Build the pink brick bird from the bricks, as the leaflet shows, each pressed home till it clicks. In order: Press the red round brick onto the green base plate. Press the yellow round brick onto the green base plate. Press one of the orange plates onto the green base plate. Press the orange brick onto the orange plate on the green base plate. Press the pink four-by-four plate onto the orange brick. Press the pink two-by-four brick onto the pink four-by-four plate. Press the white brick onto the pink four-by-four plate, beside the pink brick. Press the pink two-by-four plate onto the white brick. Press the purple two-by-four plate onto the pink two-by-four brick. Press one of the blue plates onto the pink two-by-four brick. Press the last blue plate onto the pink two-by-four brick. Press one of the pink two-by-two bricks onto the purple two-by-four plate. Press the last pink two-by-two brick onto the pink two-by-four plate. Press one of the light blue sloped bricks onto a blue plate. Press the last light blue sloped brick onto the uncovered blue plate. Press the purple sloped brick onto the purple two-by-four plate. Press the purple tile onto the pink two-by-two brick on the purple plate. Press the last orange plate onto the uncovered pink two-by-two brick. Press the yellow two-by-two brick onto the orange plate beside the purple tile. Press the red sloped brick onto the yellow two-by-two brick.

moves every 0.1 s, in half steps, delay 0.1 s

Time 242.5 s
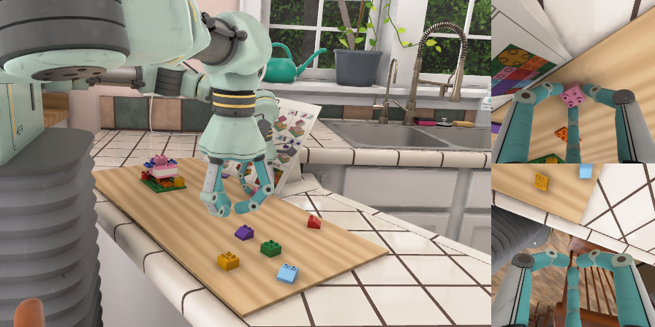C516 R495563393500600500548500412012t500486633i512507633m488507633e461497331 L513604532500600500556500417032t500523645i522489645m478489645e445529545

hold
Lm527514484
Li473513484m527513484
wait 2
L483482501
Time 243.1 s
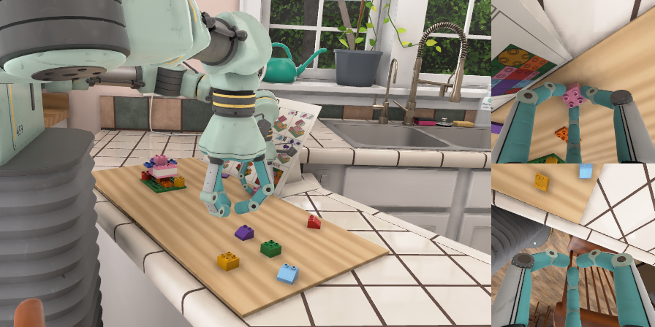C516 R495563393500600500548500412012t500486633i512507633m488507633e461497331 L513604532500600500556500417029t500521645i520490645m479490645e445529545

L464464506
L423442514
L386430522
L357428528
